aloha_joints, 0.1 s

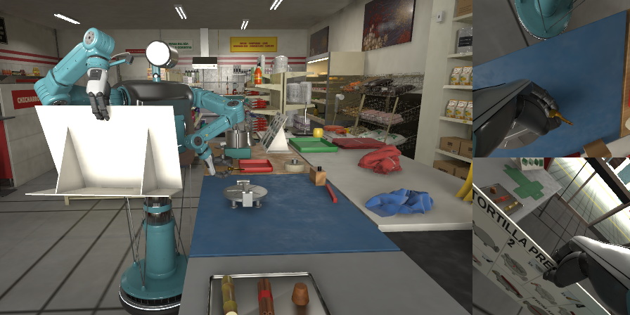R joints 109 67 -69 90 -106 115 -117, 459 -458 407, -19 21 -96, 65 -71 -28, 0, tips 14 41 123, 22 53 125, 6 52 125. L joints 87 2 -113 94 66 -107 -14, 408 131 113, 35 91 -21, 5 20 98, 10, tips 14 -34 123, 23 -59 125, 6 -59 125. Torso joints 329. Base. Camera 1428 -912 504, -66 71 -23, 73 68 -1
[1.511, 0.042, -1.967, 1.635, 1.160, -1.875, -0.245, 0.11, 0.014, -0.034, 0.123, 0.023, -0.059, 0.125, 0.006, -0.059, 0.125, 1.906, 1.174, -1.202, 1.576, -1.851, 2.005, -2.050, 0.00, 0.014, 0.041, 0.123, 0.022, 0.053, 0.125, 0.006, 0.052, 0.125, 0.329, 0.000, 0.000, 0.000]

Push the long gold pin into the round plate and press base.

[1.404, -0.083, -2.018, 1.637, 0.984, -1.964, -0.307, 0.00, 0.015, -0.049, 0.118, 0.022, -0.051, 0.122, 0.006, -0.053, 0.122, 1.910, 1.172, -1.200, 1.573, -1.850, 2.009, -2.051, 0.00, 0.016, 0.076, 0.104, 0.019, 0.034, 0.115, 0.005, 0.035, 0.114, 0.329, 0.000, 0.000, 0.000]
